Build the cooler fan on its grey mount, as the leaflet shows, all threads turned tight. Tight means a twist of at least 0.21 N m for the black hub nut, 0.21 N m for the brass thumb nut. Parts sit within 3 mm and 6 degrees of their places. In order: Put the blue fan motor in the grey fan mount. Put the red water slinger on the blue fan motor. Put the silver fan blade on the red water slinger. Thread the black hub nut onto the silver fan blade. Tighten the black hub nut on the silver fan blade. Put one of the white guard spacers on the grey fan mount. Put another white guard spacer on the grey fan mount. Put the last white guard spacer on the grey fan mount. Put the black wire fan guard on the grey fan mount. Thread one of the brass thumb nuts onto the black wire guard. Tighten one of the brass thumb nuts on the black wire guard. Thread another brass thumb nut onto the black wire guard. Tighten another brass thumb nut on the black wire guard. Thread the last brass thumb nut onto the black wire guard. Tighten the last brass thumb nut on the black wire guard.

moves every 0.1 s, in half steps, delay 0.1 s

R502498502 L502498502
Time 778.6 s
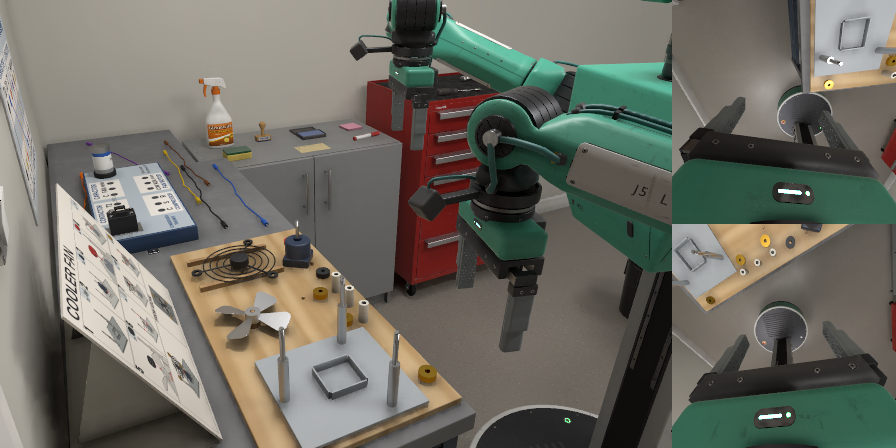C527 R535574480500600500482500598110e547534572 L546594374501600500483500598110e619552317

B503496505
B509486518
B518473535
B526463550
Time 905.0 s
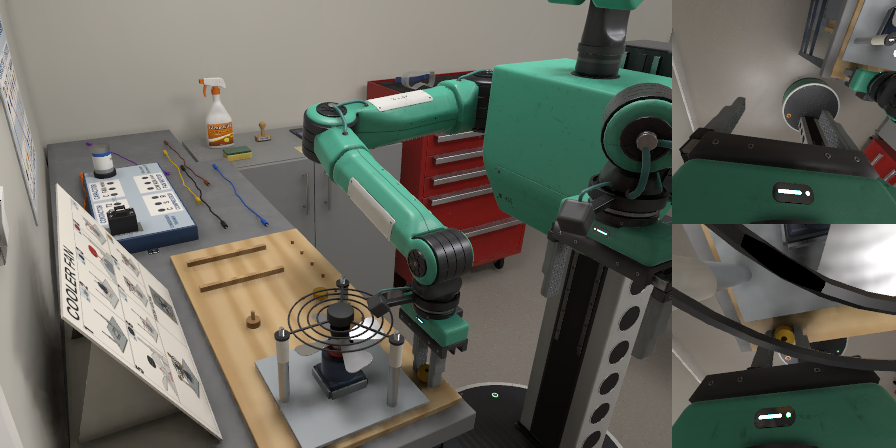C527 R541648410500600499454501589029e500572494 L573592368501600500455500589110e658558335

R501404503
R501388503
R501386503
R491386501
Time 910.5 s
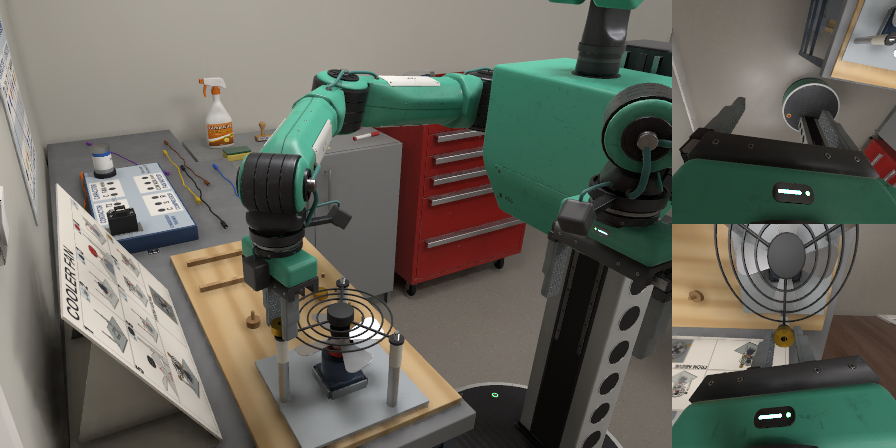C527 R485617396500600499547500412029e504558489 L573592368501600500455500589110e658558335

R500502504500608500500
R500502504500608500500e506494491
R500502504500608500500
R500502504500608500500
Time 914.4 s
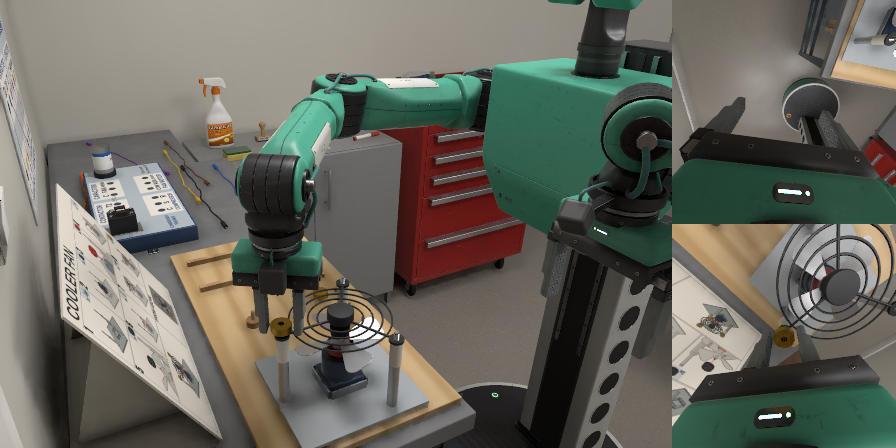C527 R485617396500600500599500512037e504561489 L573592368501600500455500589110e658558335

R500498504498388499500
R500498504500388500500
R501498503500388500500
R503498503500388500500
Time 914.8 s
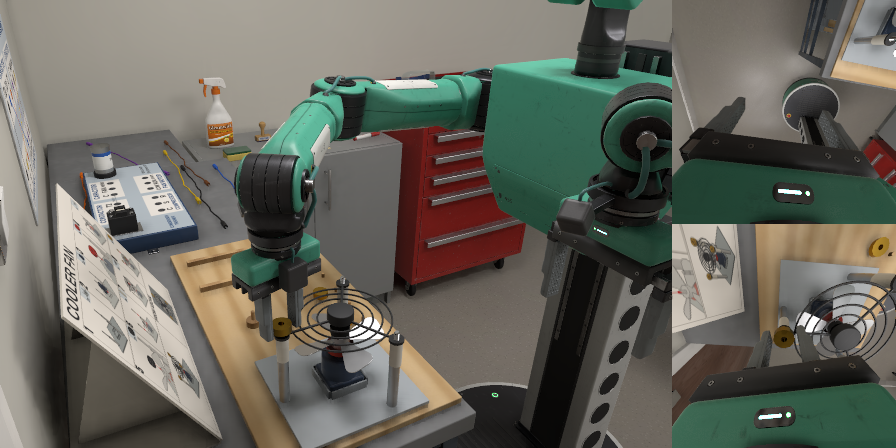C527 R485617396500600500559500581037e504562489 L573592368501600500455500589110e658558335

R501498503498388499500
R500498504498388499500
R500498504500388500500
R501498503499388502500
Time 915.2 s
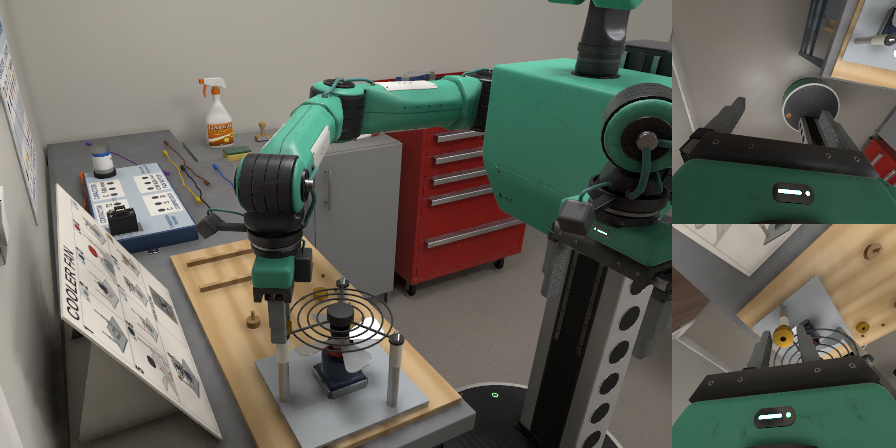C527 R485617397500600500482500598037e504563489 L573592368501600500455500589110e658558335

R504498502500388500500
R503498503500388500500
R501498503500392500500
R500498504500424500500
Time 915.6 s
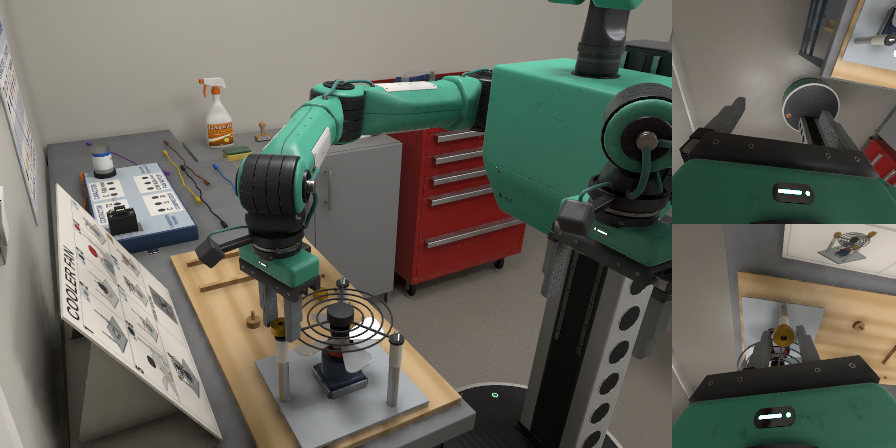C527 R485617396500600500412500548037e504563489 L573592368501600500455500589110e658558335

R501498503500466500500
hold
R501498503500500500463
hold
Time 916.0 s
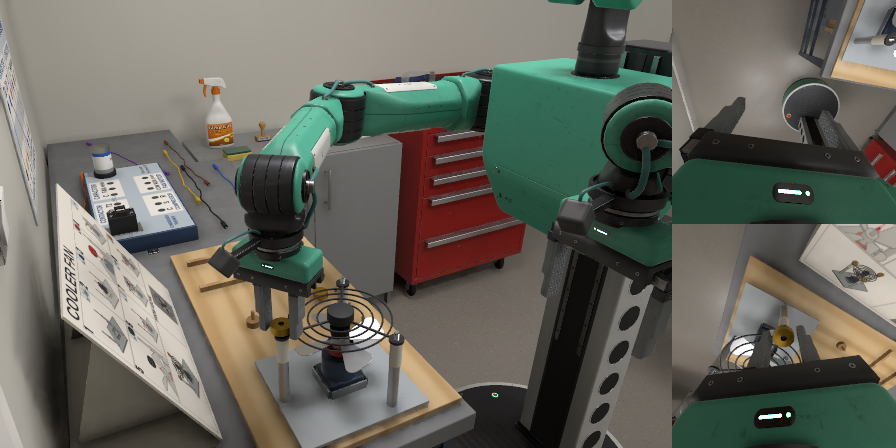C527 R485617396500600500409500541028e504564488 L573592368501600500455500589110e658558335

hold
hold
R500498504500504500500
R500498504500538500500
R500498504500582500500
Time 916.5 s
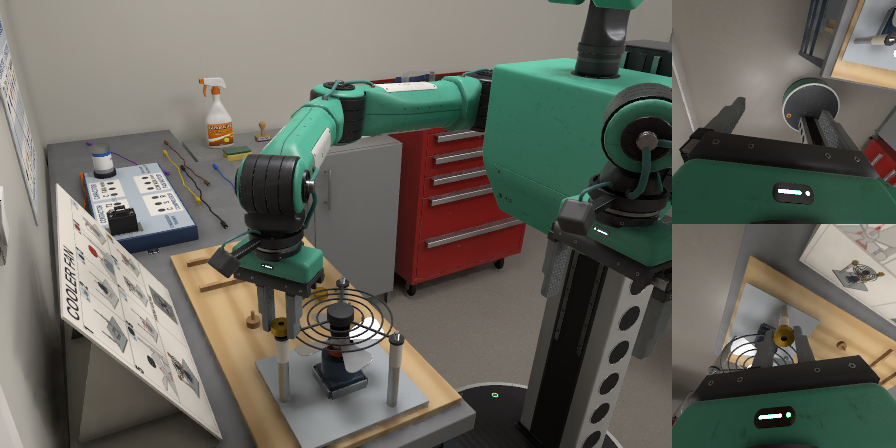C527 R485617396500600500411500545028e504564488 L573592368501600500455500589110e658558335

R500498504500606500500
R500498504500612500500
R500498504500612500500
R500498504500614500500
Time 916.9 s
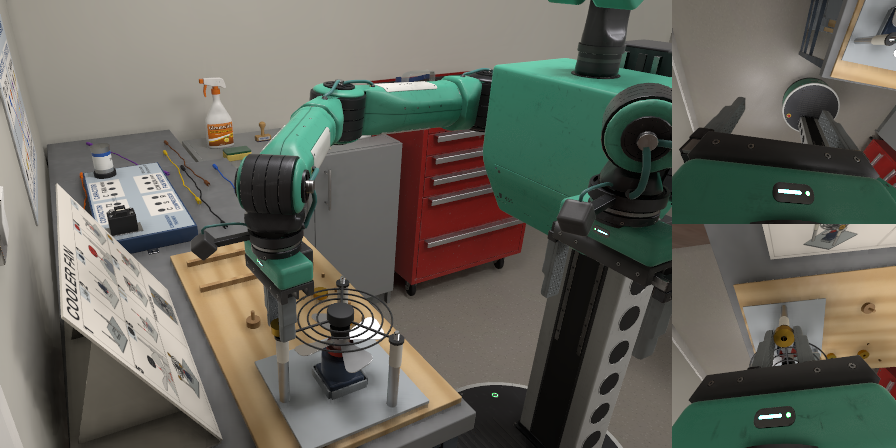C527 R485617396501600500475501597028e504563489 L573592368501600500455500589110e658558335

R500498504500614500500
R500498504500612500500e505490493
R500498504502612501500
R500498504502612501500
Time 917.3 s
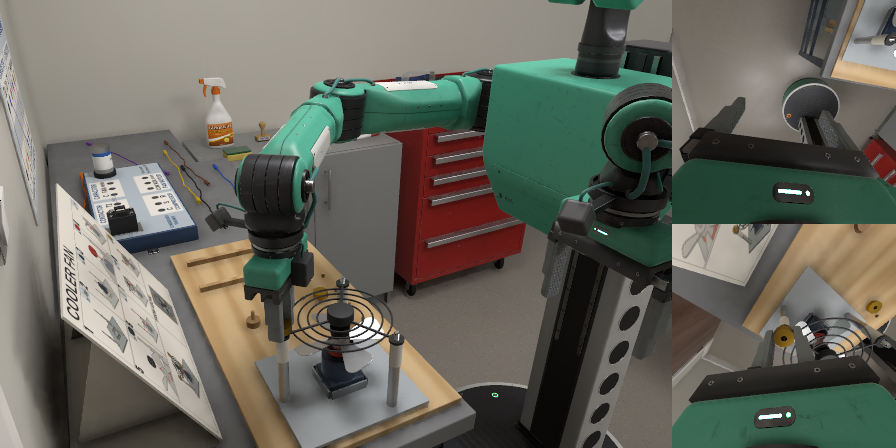C527 R485617396500600499554500584028e504561489 L573592368501600500455500589110e658558335

R500498504500614500500
R500498504500614500500
R500498504500612500500
R500498504500612500500
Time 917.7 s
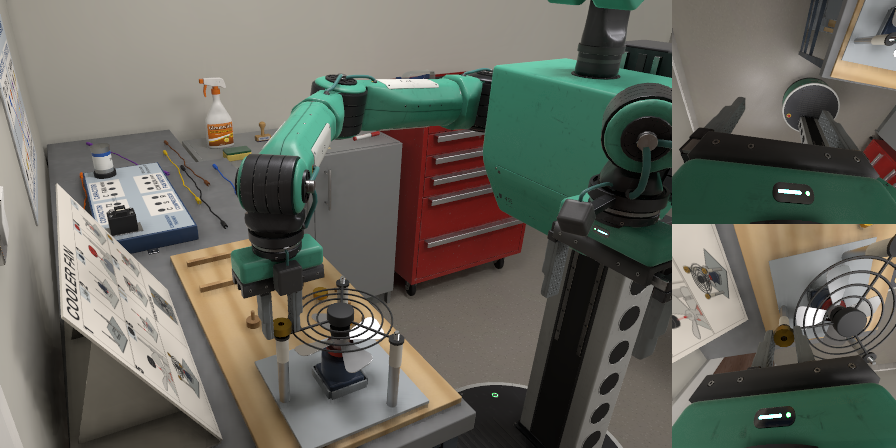C527 R485618396500600499599500517028e504560489 L573592368501600500455500589110e658558335

R500498504500612500500
R502498505500614500500
R502498505500614500500
R502498505501614498500
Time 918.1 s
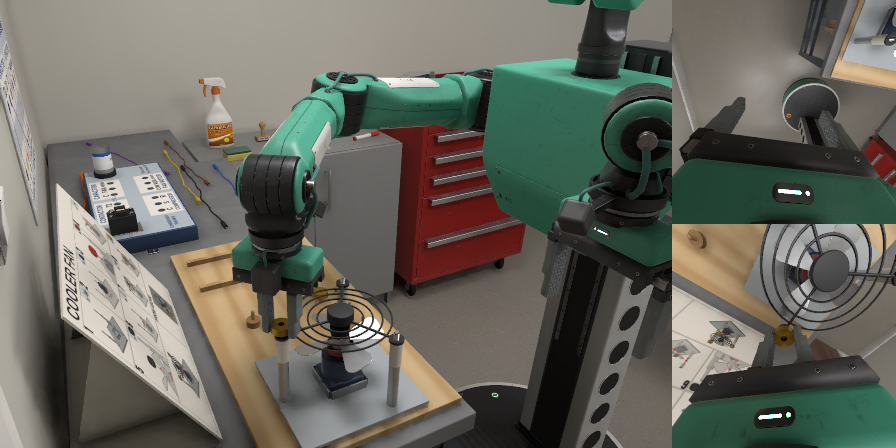C527 R485618396500600499579500439028e504559489 L573592368501600500455500589110e658558335

R502498505501612498500
R502498505500612500500
R502498505500612500500
R502498505500612500500
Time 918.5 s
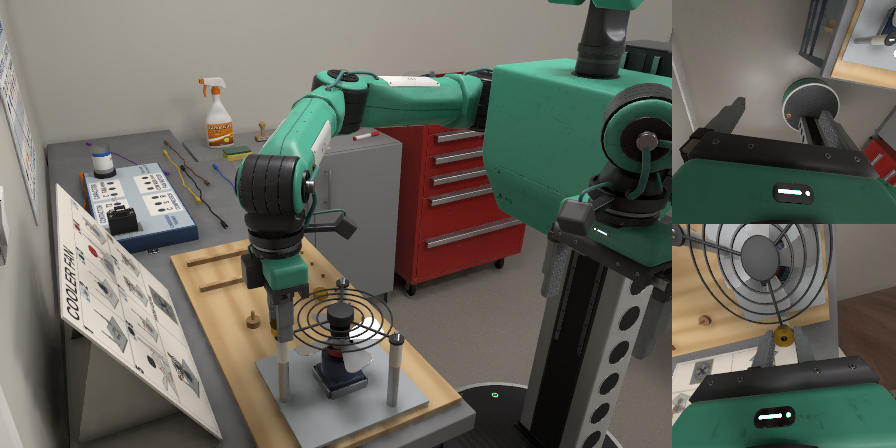C527 R485618396500600499510499400028e504558489 L573592368501600500455500589110e658558335

R502498505500612500500
R502498505501612498500
R502498505501614498500
R502498505502614501500
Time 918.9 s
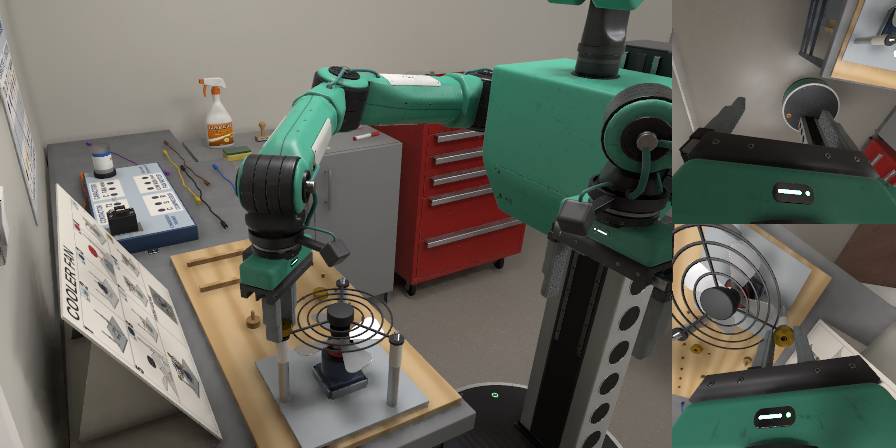C527 R485618396500600499434499425028e504557489 L573592368501600500455500589110e658558335

R502498505502612501500
R502498505501610498500
R502498505500576500500
R502498505500532500500
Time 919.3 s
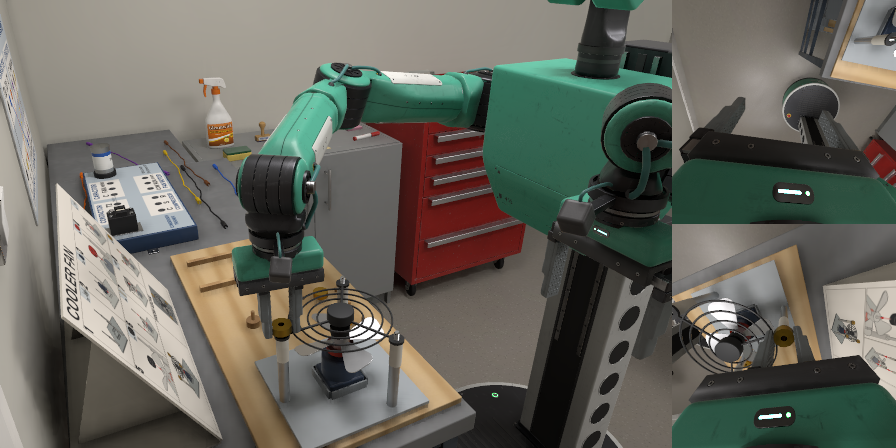C527 R485618396500600499401500484028e505555489 L573592368501600500455500589110e658558335

hold
hold
R501498503500500500510
hold
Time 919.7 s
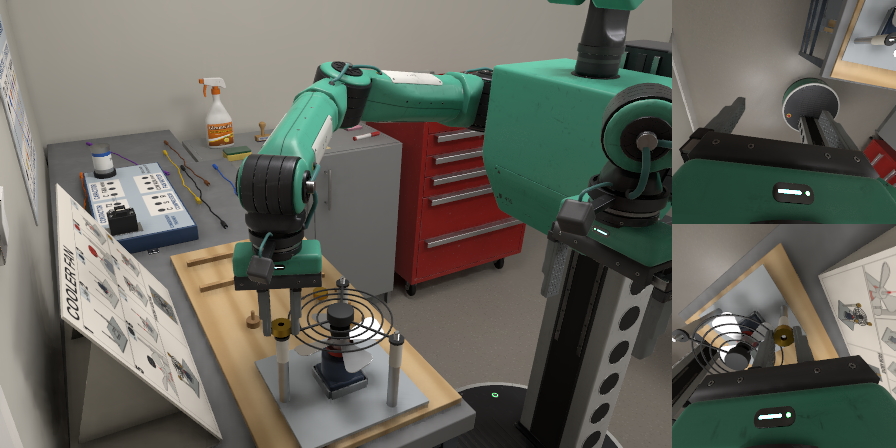C527 R485618396500600500400500491037e505555489 L573592368501600500455500589110e658558335

R503496503500496500500
R503496503500462500500
R501498503500420500500
R501498503500394500500
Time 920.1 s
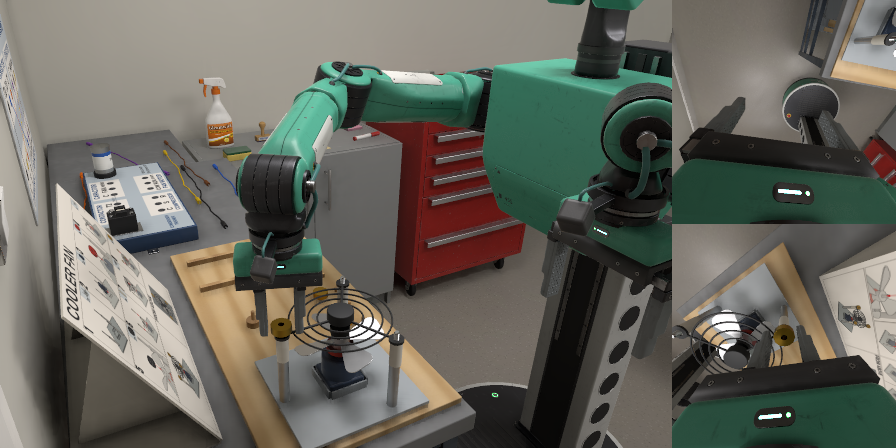C527 R485617396500600500404500473037e505556488 L573592368501600500455500589110e658558335

R501498503500388500500
R500498504500386500500
R500498504498386499500
R501498503498386499500
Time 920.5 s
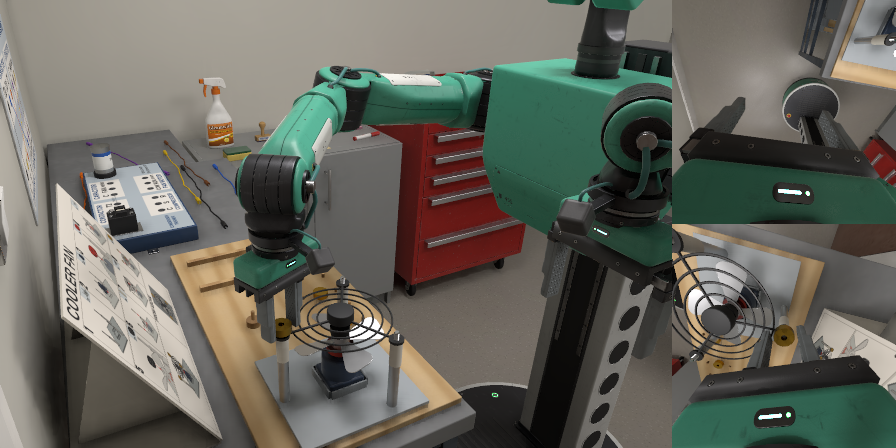C527 R485617396500600500463500407037e505558489 L573592368501600500455500589110e658558335

R501498503500386500500
R503498503499388502500
R503498503500388500500
R500498504500388500500
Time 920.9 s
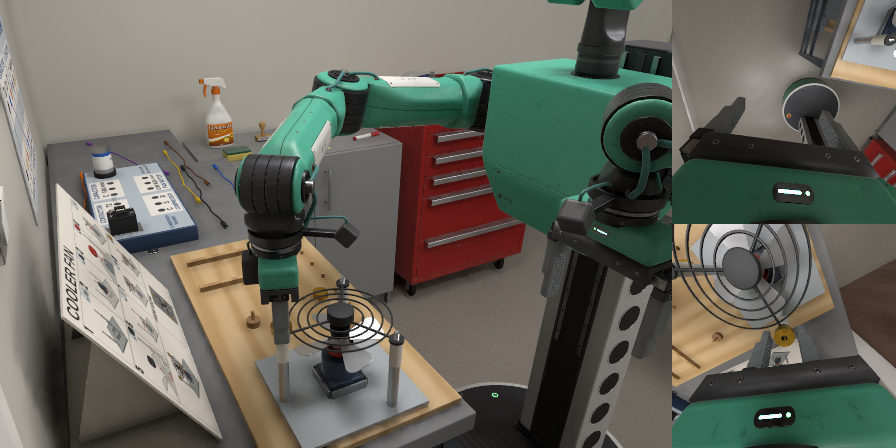C527 R485617396500600500534500406037e504559489 L573592368501600500455500589110e658558335

R501498503498388499500
R501498503498388499500
R501498503500388500500
R501498503500388500500
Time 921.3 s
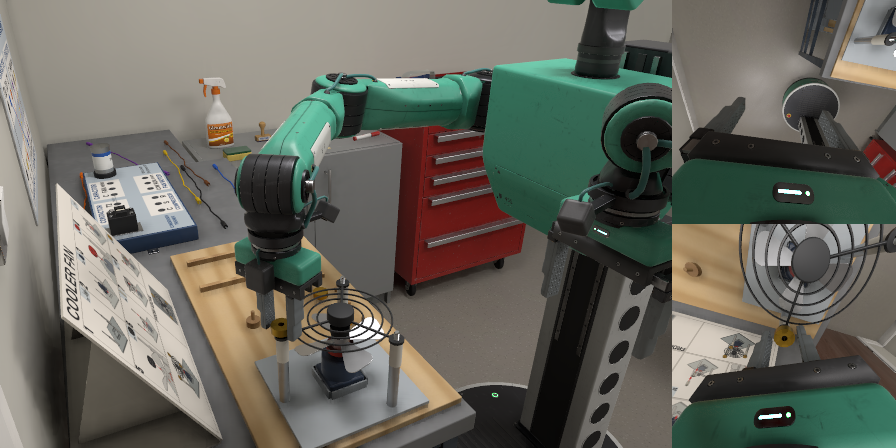C527 R485618396500600500595500470037e504561488 L573592368501600500455500589110e658558335

R501498503498386499500
R500498504498388499500
R500498504499388502500
R502498505499386502500
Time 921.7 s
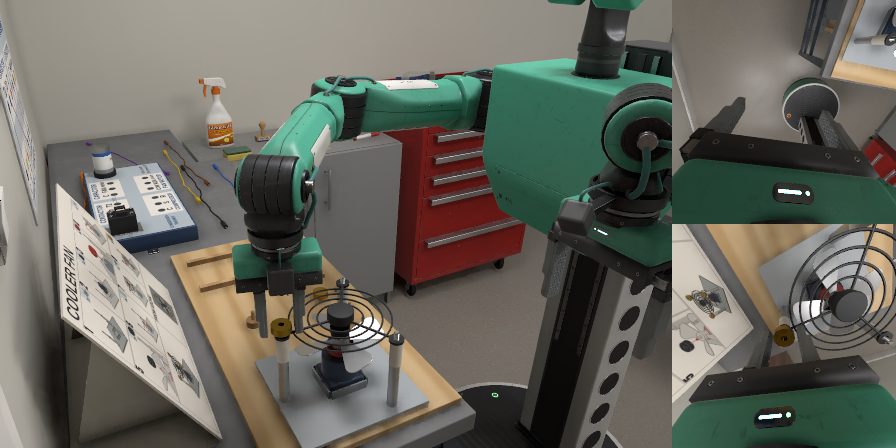C527 R485617396500600500591500541037e504562489 L573592368501600500455500589110e658558335

R503498503500388500500
R503498503501388498500
R501498503500388500500
R501498503498388499500
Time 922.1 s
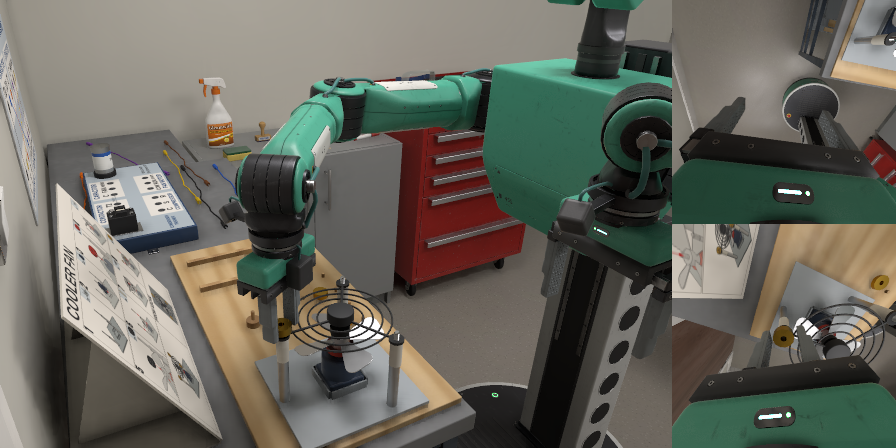C527 R485617396500600500532500595037e504563489 L573592368501600500455500589110e658558335

R501498503500386500500
R501498503500386500500
R501496503500388500500
R500498504500388500500
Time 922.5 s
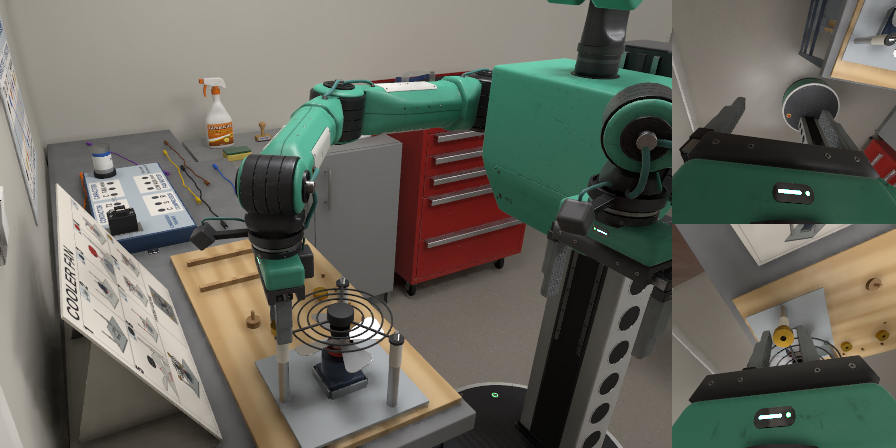C527 R485618396500600500452500588037e504563489 L573592368501600500455500589110e658558335

R502498505500390500500
R503498503500422500500
R501498503
R501498503500494500500
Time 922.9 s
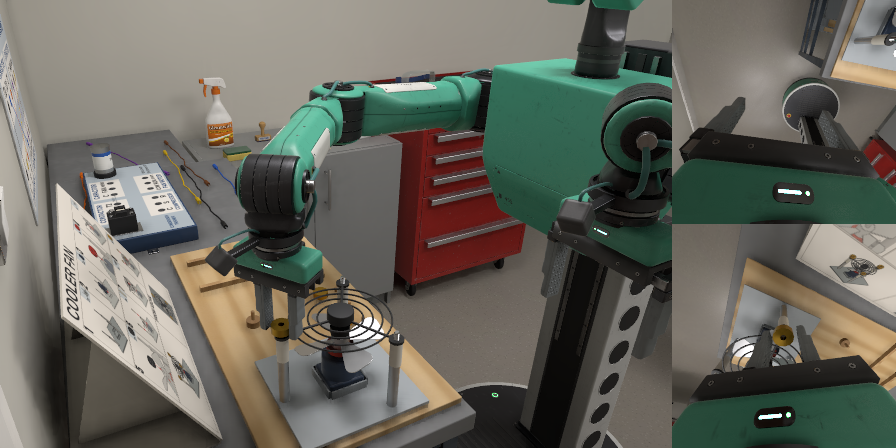C527 R485617396500600500409500541037e504564489 L573592368501600500455500589110e658558335

R500498504500500500463
hold
hold
hold
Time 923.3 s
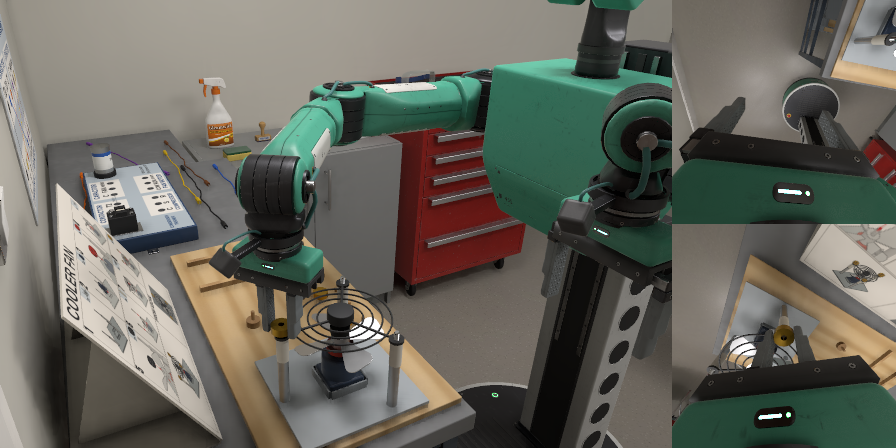C527 R485617396500600500409500541029e504564489 L573592368501600500455500589110e658558335

R500498504500504500500
R500498504500538500500
R500498504500580500500
R500498504500604500500
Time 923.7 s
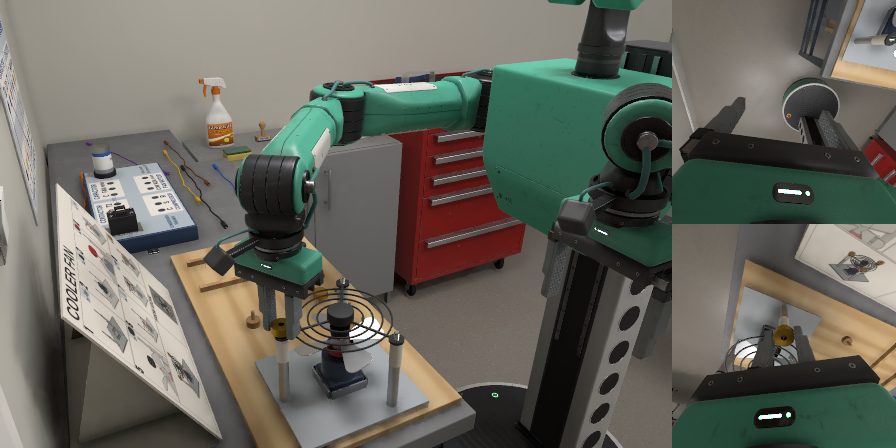C527 R485618396500600500423500564029e504564489 L573592368501600500455500589110e658558335

R500498504500614500500e504492495
R500498504500614500500
R500498504500612500500
R500498504500614500500
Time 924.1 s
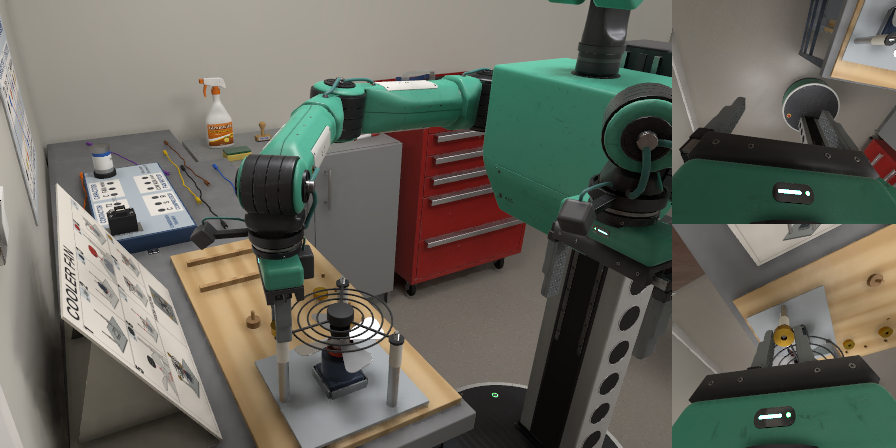C527 R485618396501600499494501600029e504562489 L573592368501600500455500589110e658558335

R500498504502614501500
R500498504502614501500
R500498506500614500500
R500498506500612500500
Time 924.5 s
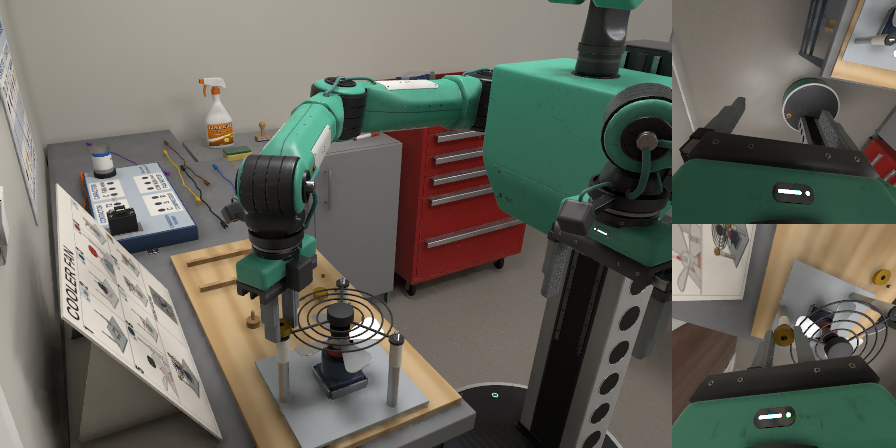C527 R485618396500600499570500571029e504562489 L573592368501600500455500589110e658558335

R500498506502612501500
R500498506502614501500
R500498506502614501500
R501498507500612500500
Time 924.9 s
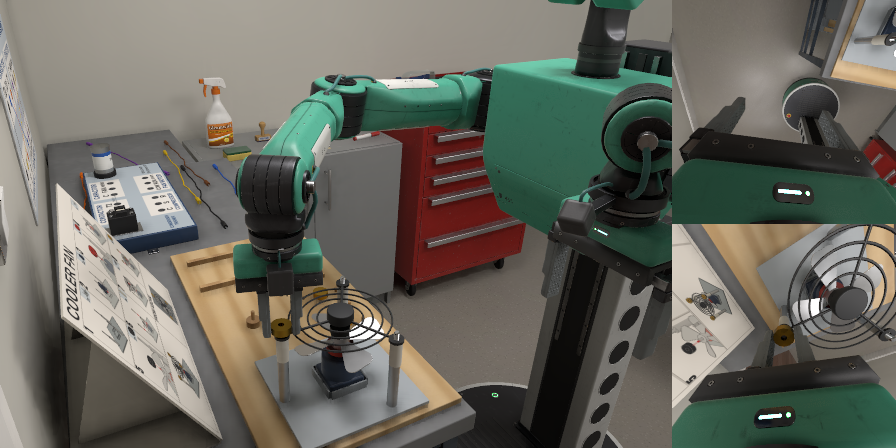C527 R485618396500600499600500498029e504561489 L573592368501600500455500589110e658558335

R501498507501612498500
R501498507501612498500
R502498505503614499500
R502498505503614499500
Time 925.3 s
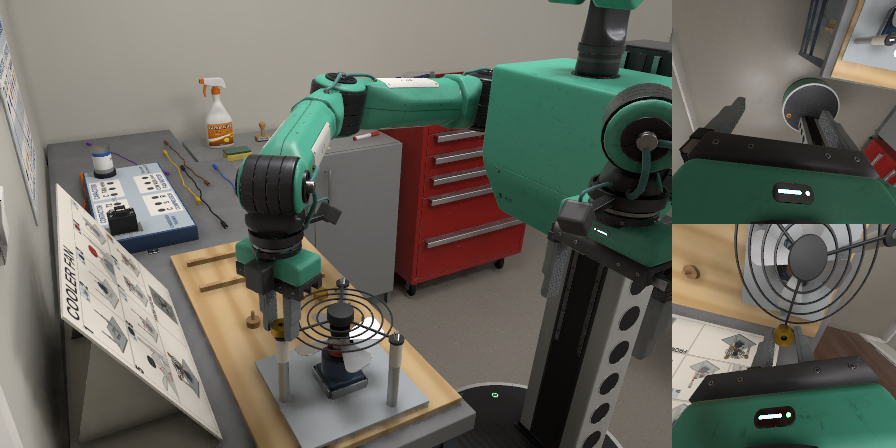C527 R485618396500600499558499418029e504560489 L573592368501600500455500589110e658558335

R502498505500612500500
R502498505500612500500
R502498505500612500500
R502498505500612500500e506492490
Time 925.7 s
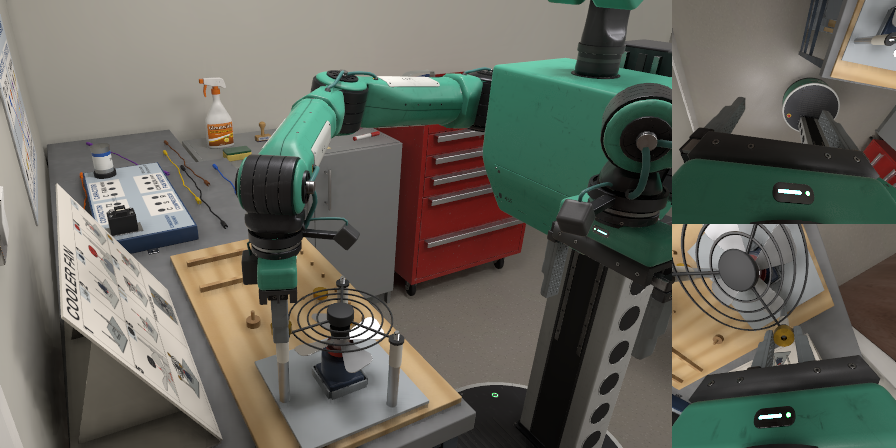C527 R485618396500600499480499402029e504559489 L573592368501600500455500589110e658558335

R502498505501612498500
R502498505501614498500
R502498505500614500500
R502498505502614501500
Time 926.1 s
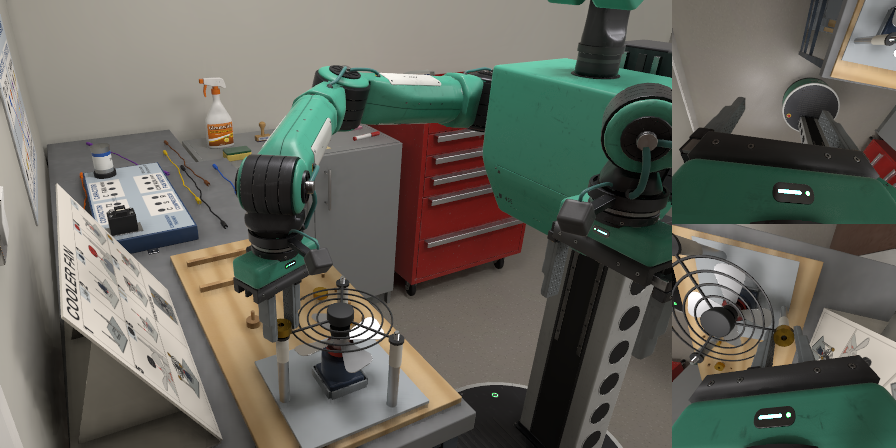C527 R485618396500600499420499440029e505556489 L573592368501600500455500589110e658558335

R503498503503608499500
R503498503501574498500
R503498503500532500500
hold
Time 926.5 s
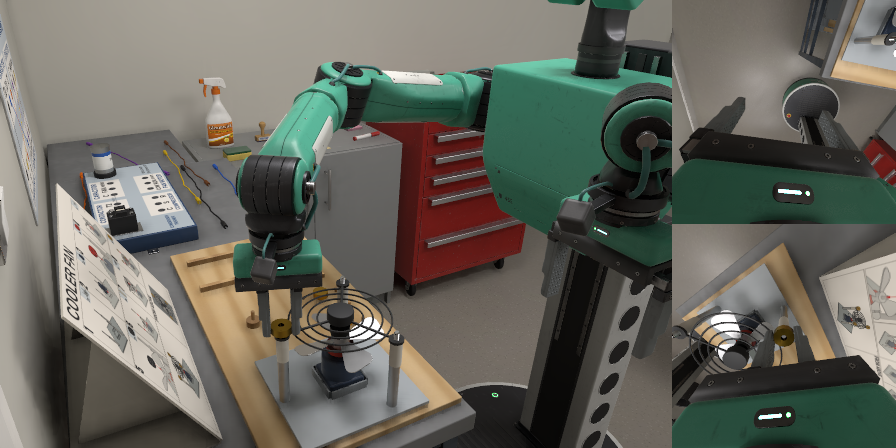C527 R485618396500600500401500490029e505555488 L573592368501600500455500589110e658558335

hold
R501498503500500500510
R501498503500500500508
R502496505500496500500
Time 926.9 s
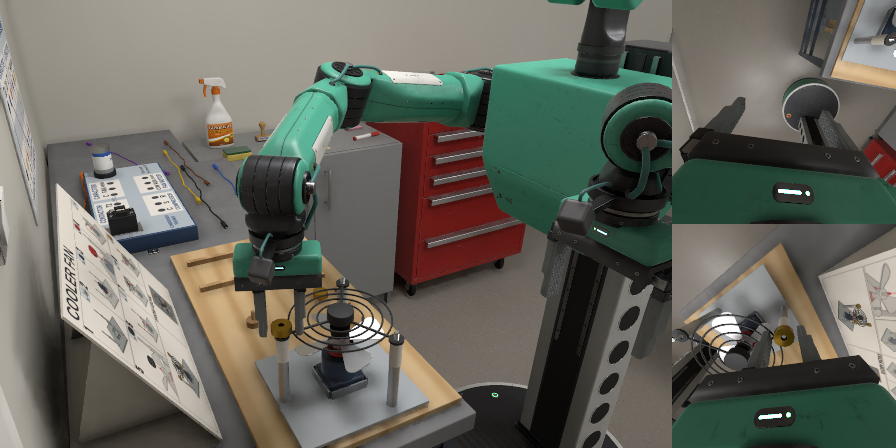C527 R485618396500600500401500490037e505555488 L573592368501600500455500589110e658558335

R502496505500462500500
R500498504500420500500
R501498503500396500500
R501498503500388500500
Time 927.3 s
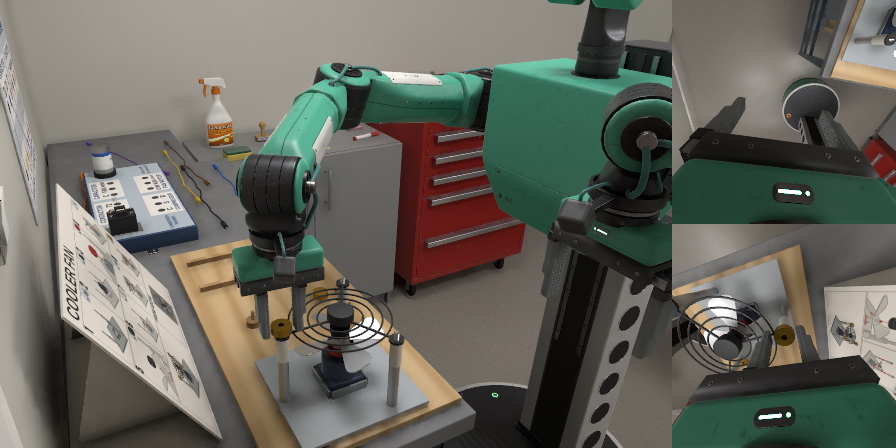C527 R485618396500600500423500437037e505556488 L573592368501600500455500589110e658558335

R501498503500388500500
R500498504498388499500
R500498504498388499500
R501498503500388500500
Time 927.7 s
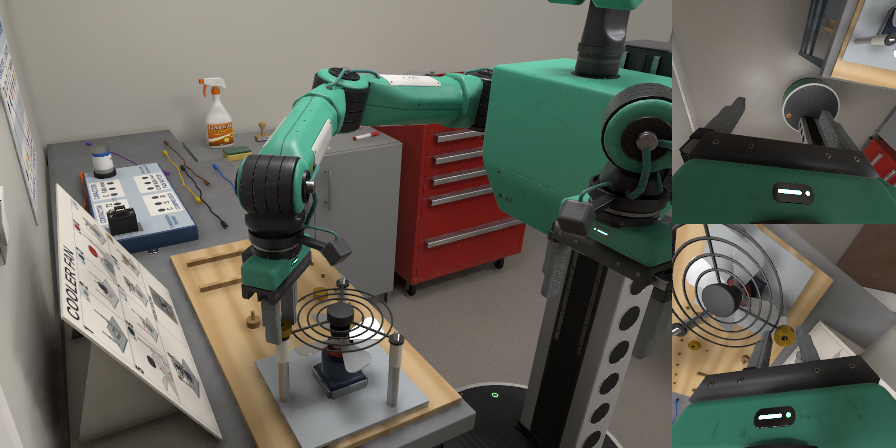C527 R485618396500600499483500401037e504558489 L573592368501600500455500589110e658558335

R501498503500386500500
R503498503500386500500
R500498504497388501500
R501498503497388501500
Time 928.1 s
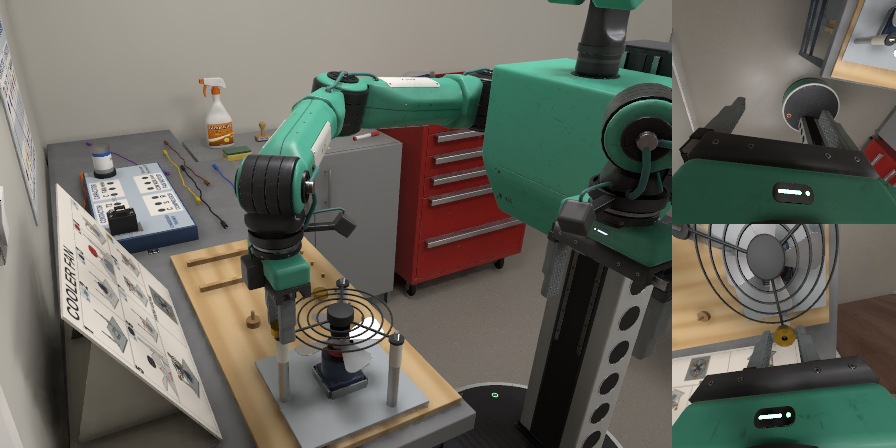C527 R485618396500600499569499427037e504560489 L573592368501600500455500589110e658558335

R501498503500386500500
R503498503500386500500
R501498503500388500500
R500498504500390500500
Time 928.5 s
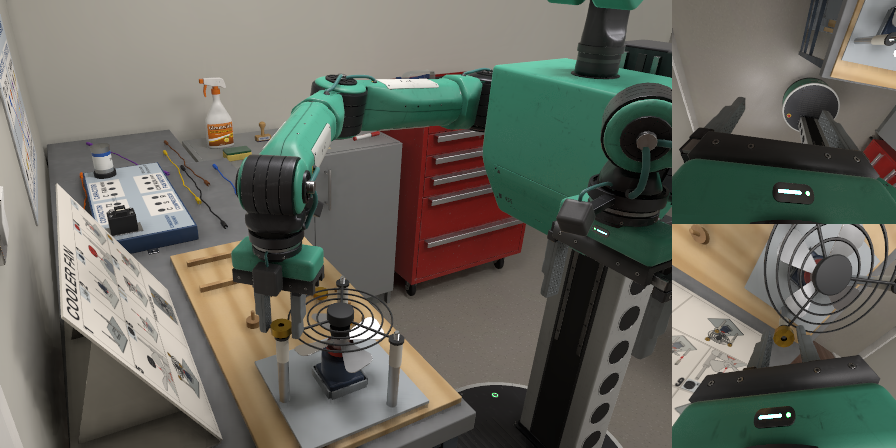C527 R485618396500600500600500501037e504561489 L573592368501600500455500589110e658558335

R501498503498386499500
R501498503498388499500
R501498503500386500500
R503498503500388500500
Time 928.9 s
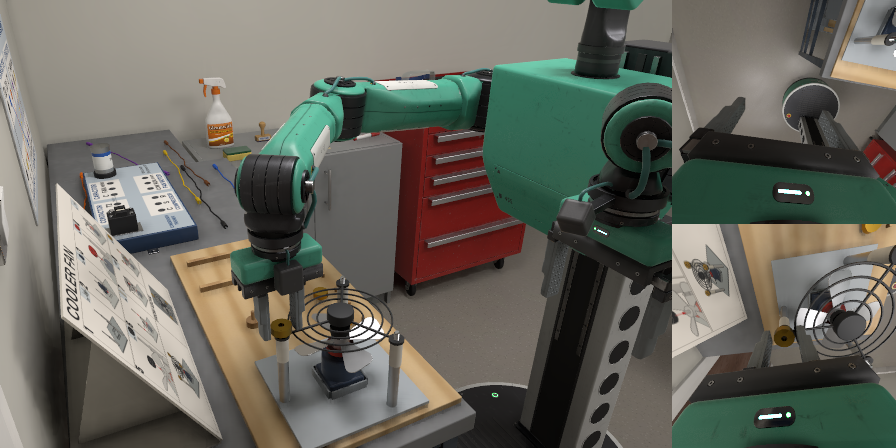C527 R485618396500600500574500567037e504562489 L573592368501600500455500589110e658558335

R503498503500388500500
R500498504500388500500
R500498504500388500500
R501498503498388499500
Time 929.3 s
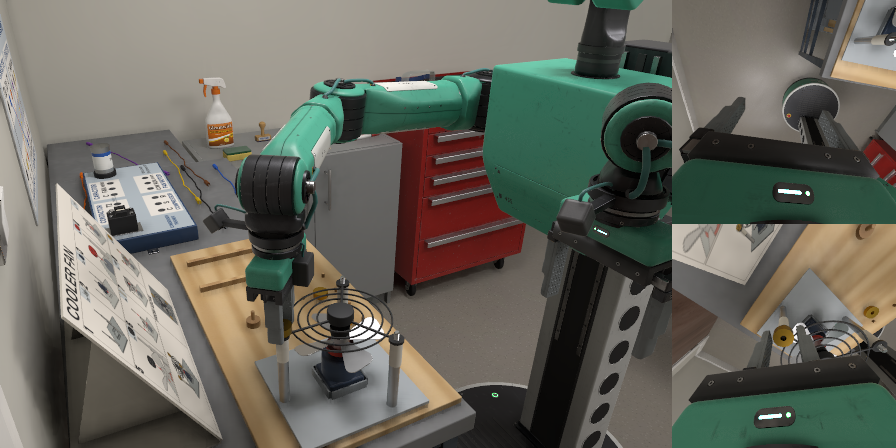C527 R485618396500600500502500600037e504563489 L573592368501600500455500589110e658558335

R501498503498386499500
R501498503500388500500
R501498503500386500500
R503498503500390500500
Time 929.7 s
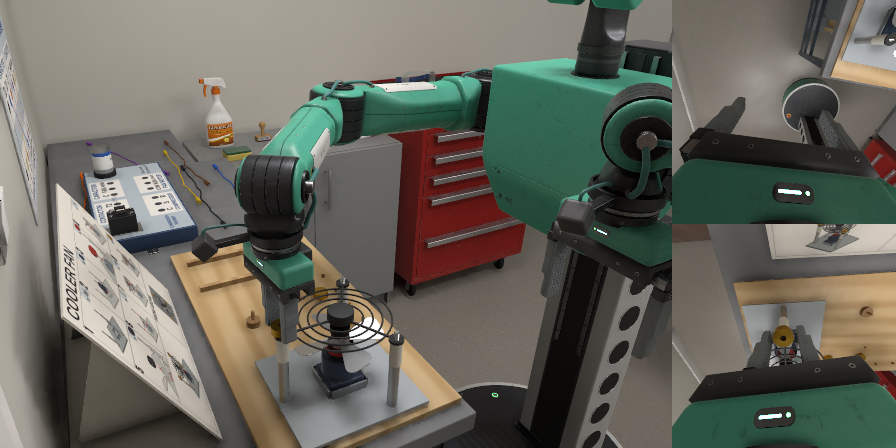C527 R485618396500600500428500569037e504564489 L573592368501600500455500589110e658558335

R500498504500424500500
R500498504500466500500
hold
R503498503499500502464
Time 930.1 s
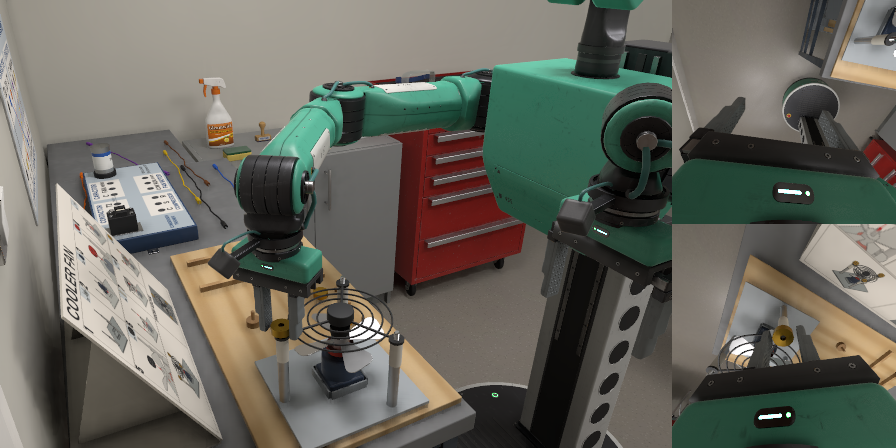C527 R485618396500600500408500540033e504564489 L573592368501600500455500589110e658558335

hold
hold
R500498504500502500500
R500498504500504500500
R500498504500538500500
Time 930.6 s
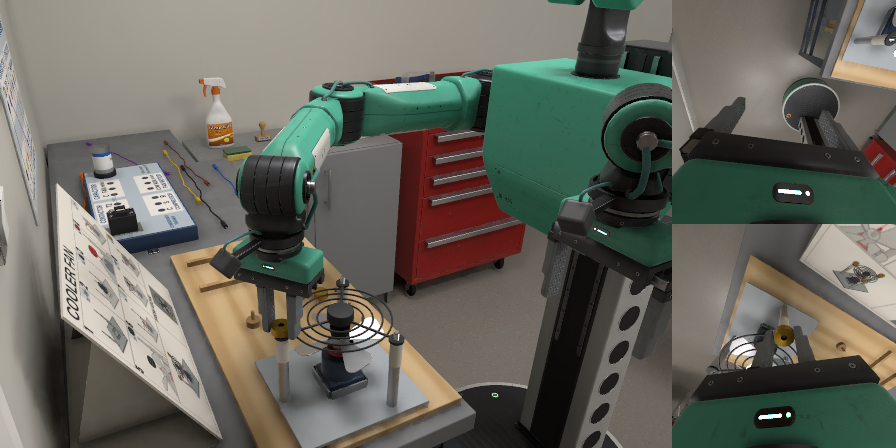C527 R485618396500600500409500541029e504564489 L573592368501600500455500589110e658558335

R500498504500580500500
R500498504500606500500
R500498504500612500500
R500498504500614500500
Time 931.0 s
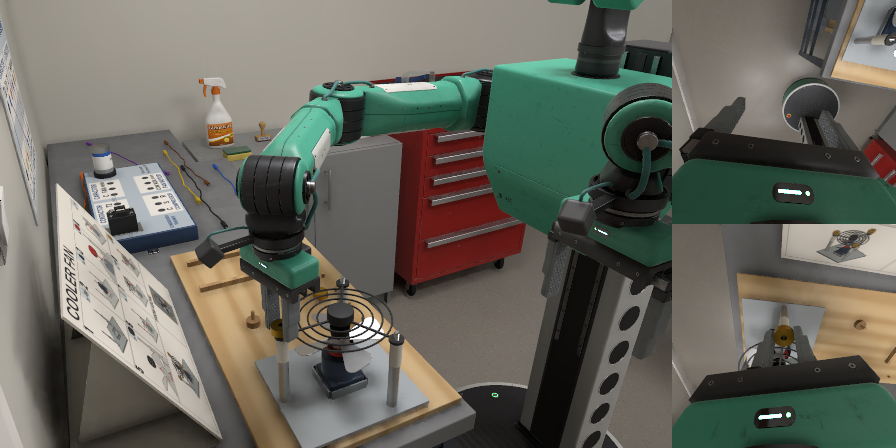C527 R485618396500600500446500584029e504564489 L573592368501600500455500589110e658558335

R500498504500614500500e505494493
R500498504500612500500
R500498504500614500500
R500498504500614500500
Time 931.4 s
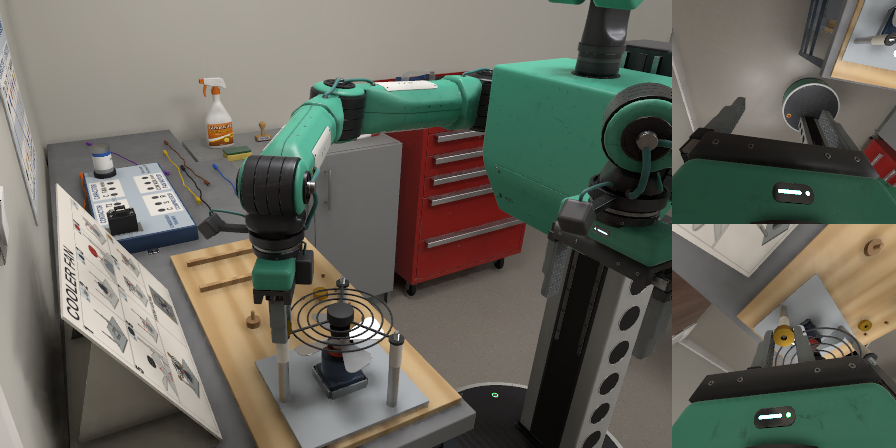C527 R485618396500600500535500594029e504562489 L573592368501600500455500589110e658558335

R500498504500612500500
R500498506500612500500
R500498506500614500500
R500498506500614500500
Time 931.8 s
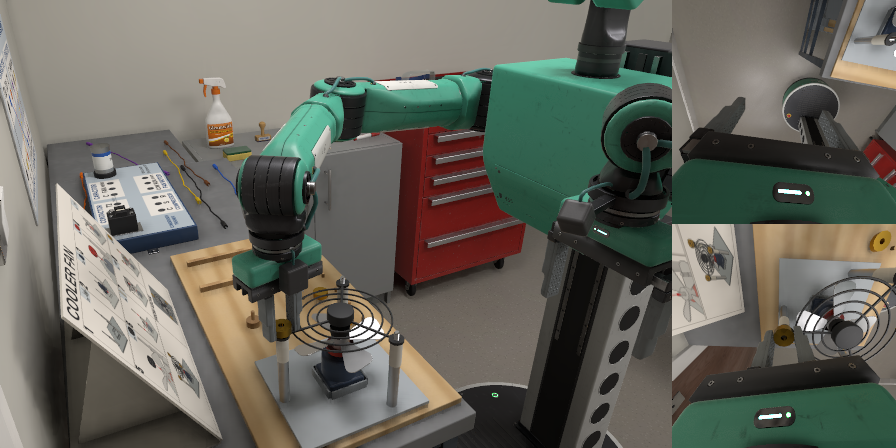C527 R485618396500600499592500538029e504562489 L573592368501600500455500589110e658558335

R500498506500614500500
R501498507500612500500
R502498505500614500500
R502498505501614498500
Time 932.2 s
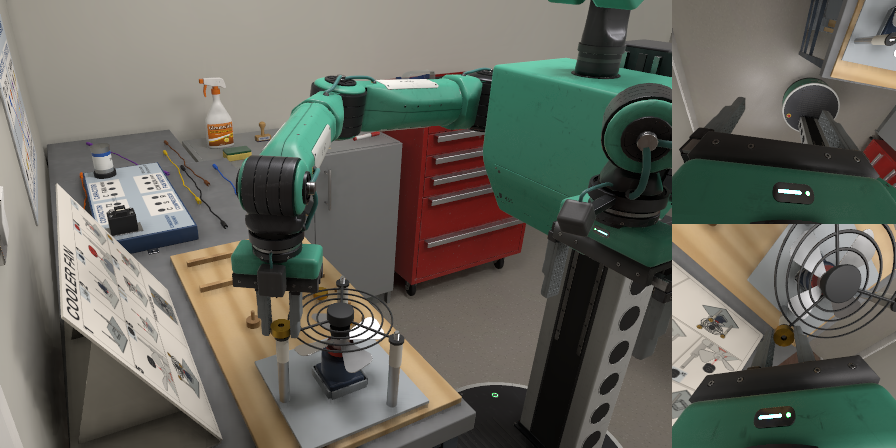C527 R485618396500600499595500468029e504561489 L573592368501600500455500589110e658558335

R502498505501612498500e507492492
R502498505500614500500
R502498505500612500500
R502498505500614500500
